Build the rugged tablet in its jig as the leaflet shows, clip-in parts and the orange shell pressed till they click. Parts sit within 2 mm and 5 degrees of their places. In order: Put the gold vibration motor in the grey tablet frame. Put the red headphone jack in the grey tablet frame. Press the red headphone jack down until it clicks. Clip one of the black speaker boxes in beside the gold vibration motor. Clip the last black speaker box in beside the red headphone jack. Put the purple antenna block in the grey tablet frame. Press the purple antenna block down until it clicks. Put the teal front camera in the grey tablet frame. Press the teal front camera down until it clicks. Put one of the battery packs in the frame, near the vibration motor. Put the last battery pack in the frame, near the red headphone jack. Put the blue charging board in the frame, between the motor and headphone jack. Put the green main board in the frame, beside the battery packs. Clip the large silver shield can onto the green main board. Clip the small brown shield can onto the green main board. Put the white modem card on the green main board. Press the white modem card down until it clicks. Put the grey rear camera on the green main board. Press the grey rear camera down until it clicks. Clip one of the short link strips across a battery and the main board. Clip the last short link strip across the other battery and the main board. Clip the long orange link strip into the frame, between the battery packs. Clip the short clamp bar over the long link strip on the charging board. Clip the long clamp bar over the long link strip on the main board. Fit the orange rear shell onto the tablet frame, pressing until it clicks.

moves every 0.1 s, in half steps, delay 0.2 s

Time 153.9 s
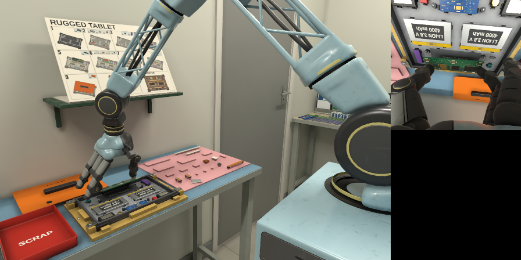C515 R431597456490598519428506431100t500437676i530610668m500560678r470611668e513445415

R500518497
R500526497500502500500
R500526500
R500522500
R501518498
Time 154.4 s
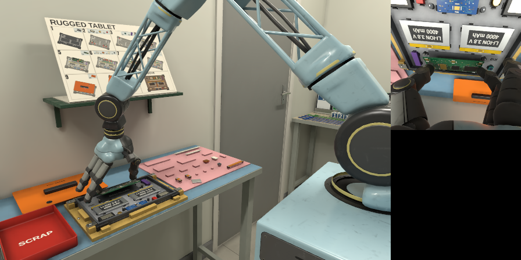C515 R431600456490598519427506432100t500437676i530610668m500560678r470611668e511447415

R500516500
R500514500
hold
Ri500505496m500491500r500502499
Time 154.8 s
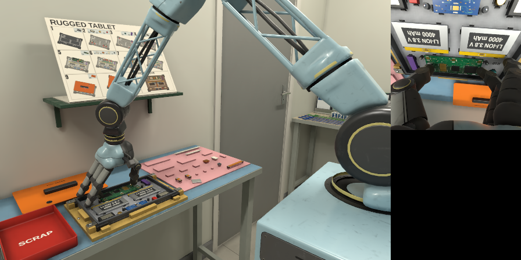C515 R431604455490598519427506432100t500437676i530610668m500560678r470611668e509449415

hold
Ri500505496
Rt500506500i500504498m500493500
R500502500t500502500i500501500m500497500r500501499
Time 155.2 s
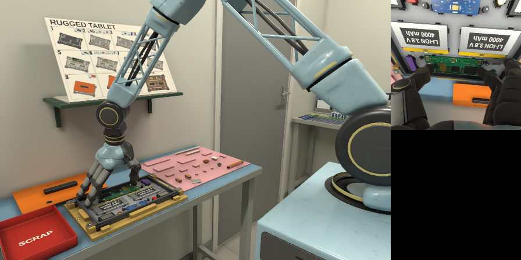C515 R431604456490598519427506432101t500437676i530612667m500561678r470611668e509449416

R500496500t500499500i500499500m500499500r500501500
R498492499t500498500i500498501m500500501
R500488500t500498500i500500499m500501500
R500482500t500497500i500503498m500503500r500504497
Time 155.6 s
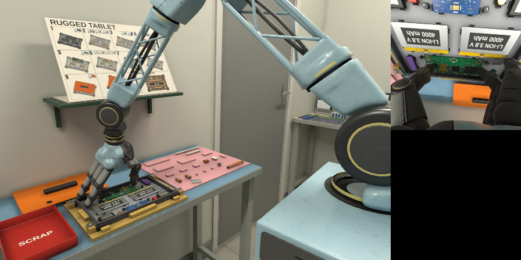C515 R431604455490598519427506432101t500436676i530610668m500561678r470610669e509449415

R500476500t500494500i500509494m500506500r500509494
R500476500t500494500i500510493m500507500r500511492
R500482500i500509493r500510492
hold
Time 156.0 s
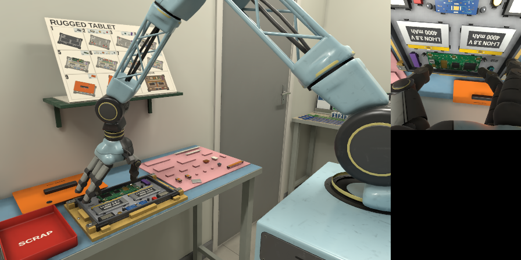C515 R431600455490598519427506432109t500433676i530617664m500565678r470615665e511447415

Ri500504496r500503497
Rr500503497
Rr500503497
R502498501500502500500t500502500m500498500
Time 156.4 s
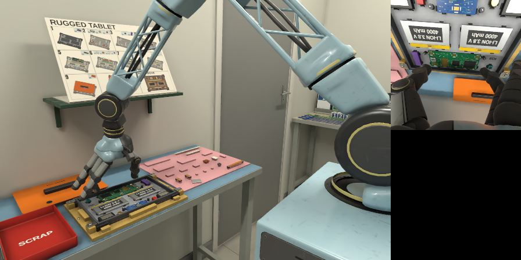C515 R431598455490598519427506432115t500430676i530623658m500568678r470621660e512446415

R511492505t500506500m500494500
R525486510499504502500t500509500m500491500
R543486518497506500500t500510500m500489500
R560488526496510499500t500508500m500489500
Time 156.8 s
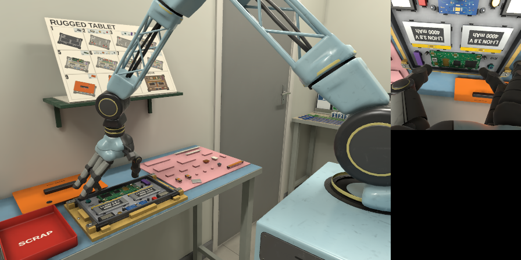C515 R433597456490598519426506433109t500433676i530624657m500565678r470621660e512446414

R574492533493514500500t500506499m500489500
R587496537492518501500t500505499m500489500
R593498542492522501500t500506500m500488500
R594500540490524500500t500507500m500488500
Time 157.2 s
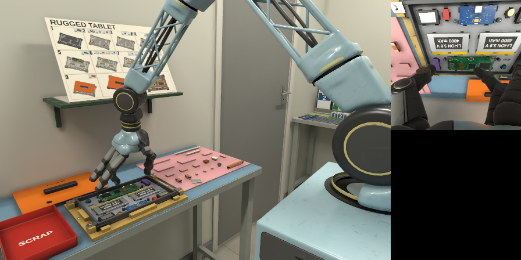C515 R448595463491598516420503441084t500442676i530624657m500550678r470621660e523440419

R594500540488526499500t500509500m500488500
R596500541488526499500t500510500m500488500
R596500541491526499500t500511500m500488500
R593500542491524499500t500512500m500488500
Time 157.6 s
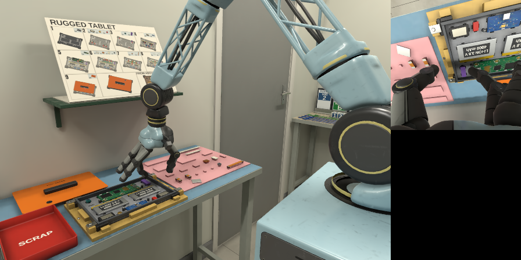C515 R466595470493599511411499454065t500449676i530624657m500538678r470621660e532438423

R591502540491522499500t500512500m500489500
R590504539491520499500t500512500m500495500
R582508534492516497500t500512500m500495500
R567512526494512498500t500512500
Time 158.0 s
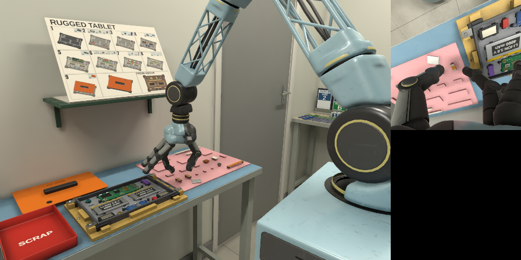C515 R485596479495600506405497470039t500462676i530624657m500524678r470621660e543436428

R548518519497510498500t500503499m500494498r500503497
R531520515t500511496i500496504m500480492r500501499
R514514508t500502500i500501500m500501500r500504497
Rt500503501
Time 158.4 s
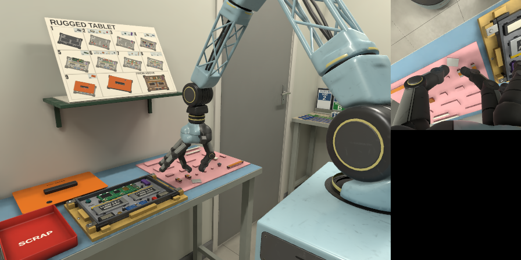C515 R498598484496600503402497479023t500472675i530624657m500519677r470621660e550436433

Rt500499501i500501499m500506503
Rt500509497i500497502m500486495r500498501
R500502500t500500501i500501499m500502501r500501499
R498510499500502500500t500500501i500504496
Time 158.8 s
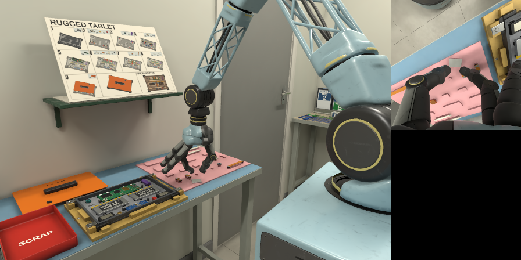C515 R499600484496600503402497479015t500477675i530622660m500515676r470623658e550437434

R497520500i500505496
R497530500500502500500i500505496
R497532500500502500500
R497528500i500501499
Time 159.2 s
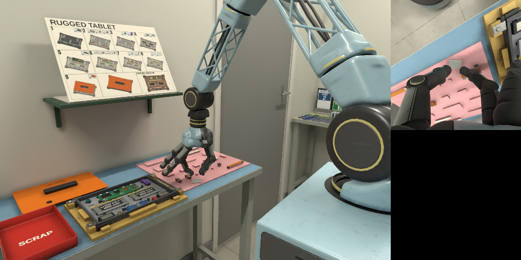C515 R499603485496600503402497480019t500477676i530623659m500520678r470625657e549438435

R498520499i500501499
R500512500
Ri500502498
hold
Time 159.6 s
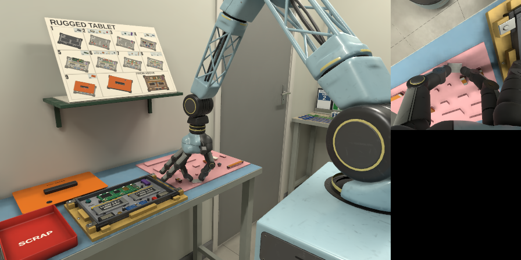C515 R499608485497600503402497481020t500477675i530623658m500520678r470625657e546442438

Rt500499501
Rt500500501i500502498m500499500
Rt500504500m500495500
hold
Rt500505500m500495500
Rt500505500m500494500
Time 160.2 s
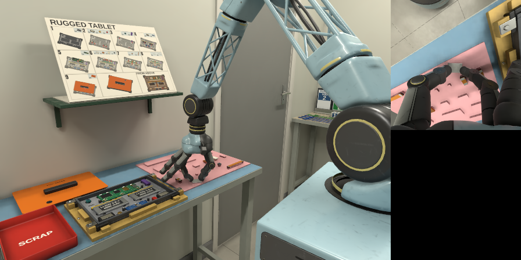C515 R499608485497600503402497481017t500478676i530622659m500519678r470625657e545442438

Rt500505500m500499500
Rt500505500
Rt500501500m500497499
Rt500503498i500501499m500492497r500498502
Rt500506497i500498502m500487495r500493506
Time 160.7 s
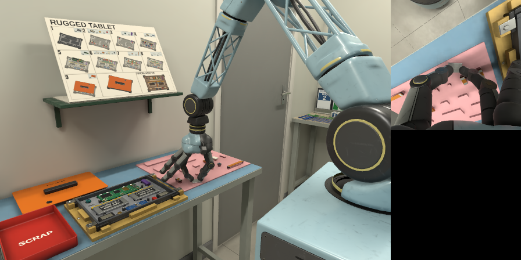C515 R499608485497600503402497481012t500482676i530622659m500518679r470625657e546442438

Rt500508497i500494505m500485494
Ri500492507r500492506
Ri500491506r500492506
Ri500493505r500492506
R500502500i500493505r500492505
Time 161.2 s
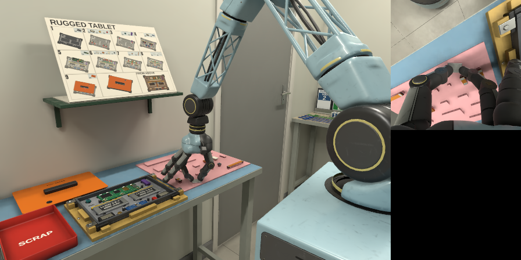C515 R498608485497600503402497481012t500481676i530614666m500517679r470617664e545442438

R500500500i500492505r500492505
R500496500i500495503r500492505
R500484500i500499500r500492505
R497468498i500498501r500492504
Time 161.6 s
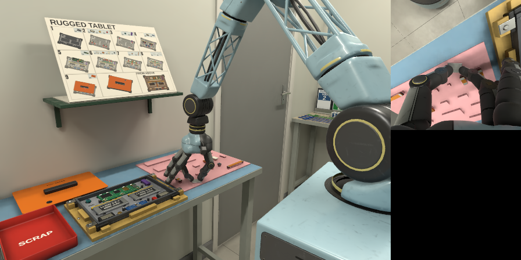C515 R498608485497600503402497481012t500481676i530605672m500517679r470607670e546442438

R480452491500498500500
R461448482500494500500i500495502r500496502
R436454472500490500500r500496502
R419468462498486499500
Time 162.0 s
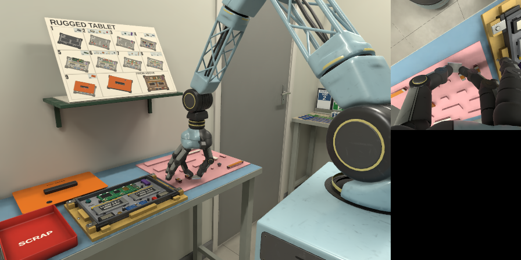C515 R496600483496600503402497479012t500481676i530603673m500517679r470598675e547437433

R404482459498482499500i500495502
R401494457500480500500
R402500458501478498500
R401500457501476498500
